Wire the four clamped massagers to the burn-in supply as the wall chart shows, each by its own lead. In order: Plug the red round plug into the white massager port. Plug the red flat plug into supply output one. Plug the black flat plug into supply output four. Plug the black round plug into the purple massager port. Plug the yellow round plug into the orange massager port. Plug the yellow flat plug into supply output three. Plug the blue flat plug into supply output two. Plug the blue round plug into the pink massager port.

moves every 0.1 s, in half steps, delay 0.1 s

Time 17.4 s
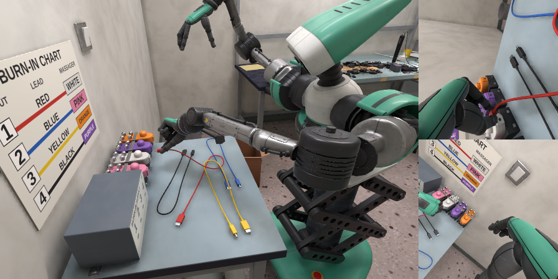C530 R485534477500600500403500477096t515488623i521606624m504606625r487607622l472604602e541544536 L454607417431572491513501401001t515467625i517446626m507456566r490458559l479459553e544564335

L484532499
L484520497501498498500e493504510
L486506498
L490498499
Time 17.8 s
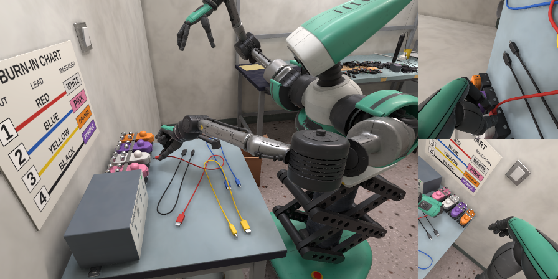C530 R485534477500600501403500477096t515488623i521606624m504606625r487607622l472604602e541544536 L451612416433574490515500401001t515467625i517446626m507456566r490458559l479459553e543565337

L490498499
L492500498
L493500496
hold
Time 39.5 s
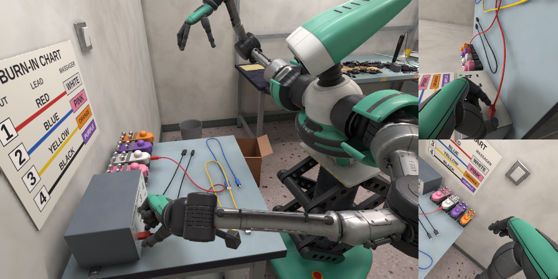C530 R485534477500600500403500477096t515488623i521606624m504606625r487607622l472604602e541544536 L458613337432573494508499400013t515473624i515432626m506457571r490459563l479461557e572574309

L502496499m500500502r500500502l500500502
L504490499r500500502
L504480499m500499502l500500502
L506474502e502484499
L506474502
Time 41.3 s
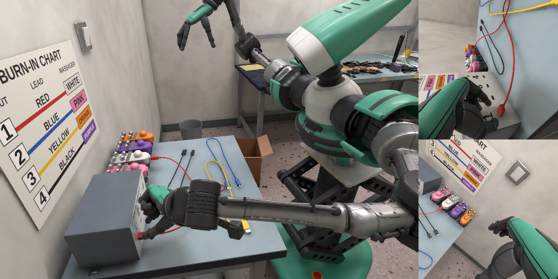C530 R485534477500600500403500477096t515488623i521606624m504606625r487607622l472604602e541544536 L459607337432573494508499400014t515473624i515432626m506456574r490459566l478461560e573571308

Ri496500500m500453485r500462496l502480507
Ri495500500m501445465r502438471l505448498
Rm502460454r502448450l507438471
Ri498500500m502484465r503476452l505461452
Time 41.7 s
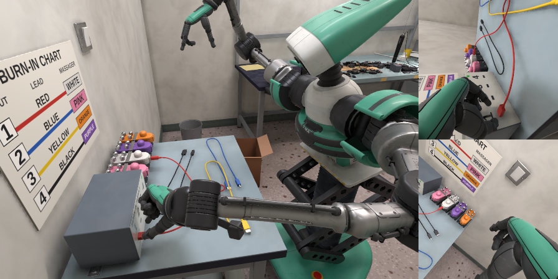C530 R485534477500600500403500477073t515488623i516604624m505548591r489544593l477550599e541544536 L459607337432573494508499400014t515473624i515432626m506456574r490459566l478461560e573571308

Rl502488464
Rl500501484
Rr500500498
Rr500500499l500501497 L508494500
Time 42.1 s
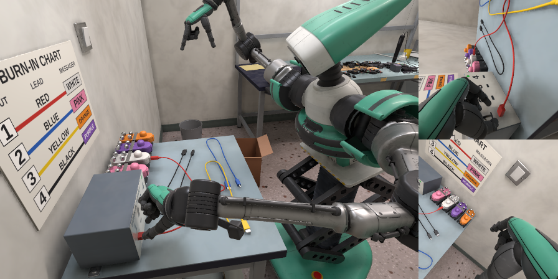C530 R485534477500600500403500477072t515488623i515605624m506544574r490540567l479539562e541544536 L459607337432573494508499400014t515473624i515432626m506456574r490459566l478461560e573571308

Rl500500498 L522488503501498498500
L541476502501496496500
L560466501502492494500
L579458495504488493500
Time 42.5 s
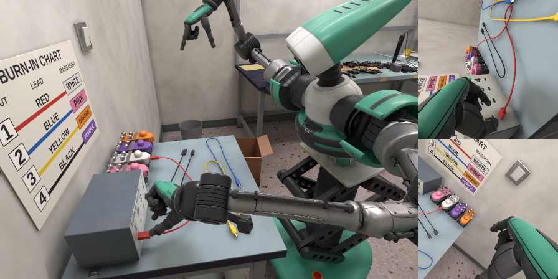C530 R485534477500600500403500477072t515488623i515606624m506544574r490540566l478539560e541544536 L466603337433574492511499401014t515473624i515432626m506456574r490459566l478461560e580569306

L593452484505486491500
L602450474505484489500
L607448470503482489500
L610448468504482487500
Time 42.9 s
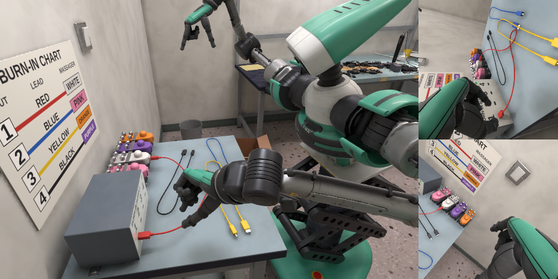C530 R485534477500600500403500477072t515488623i515606624m506544574r490540566l478539559e541544536 L486593333439578487522501402014t515473624i515432626m506456574r490459566l478461560e598569302

L608446468504482487500
L608446468506482487500
L608446468506482487500
L608448466506482487500
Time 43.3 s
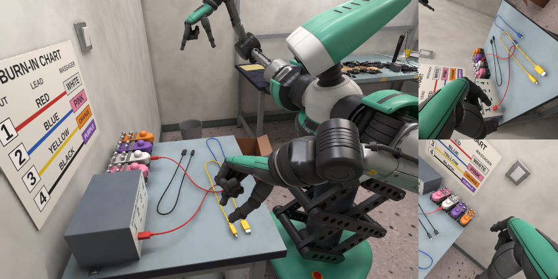C530 R485534477500600500403500477072t515488623i515606624m506544574r490540566l478539559e541544536 L508583326447583482535502406014t515473624i515432626m506456574r490459566l478461560e615573302

L608448466504482487500
L606448467504482487500e548522508
L606448467504484487500e537524509
L599452469506484487500e531520509
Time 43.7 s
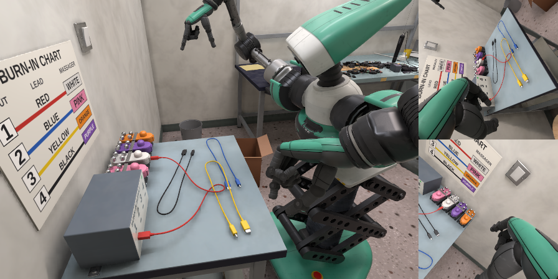C530 R485534477500600500403500477072t515488623i515606624m506544574r490540566l478539559e540545535 L530573319456587478546501411014t515473624i515432626m506456574r490459566l478461560e626577304

L587456474505486489500e522512509
L569464479503488490500e515508507
L551474484502492492500e505504504
L531484488502494494500e498502501
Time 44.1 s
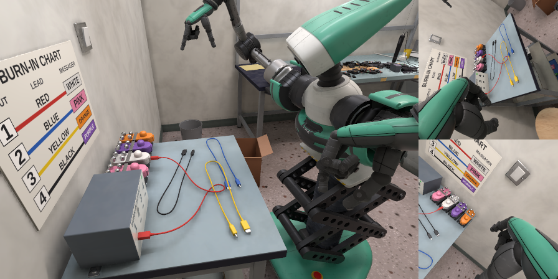C530 R485534477500600500403500477072t515488623i515606624m506544574r490540566l478539559e541544536 L545566315463590477554501416014t515473624i515432626m506456574r490459566l478461560e630580306

Le498500499
L504498499
hold
hold
hold
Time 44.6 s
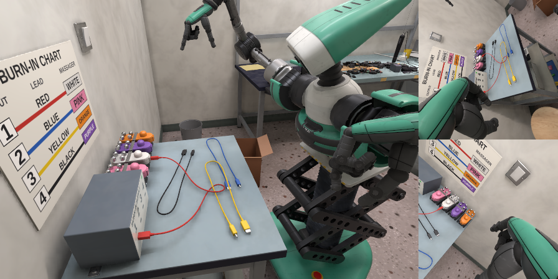C530 R485534477500600500403500477072t515488623i515606624m506544574r490540566l478539559e541544536 L547565314465591477555500417014t515473624i515432626m506456574r490459566l478461560e630580306

R500500500
R499502498498498499500
R496506493494496500500
R493510488489494501500
R492514485485492500500
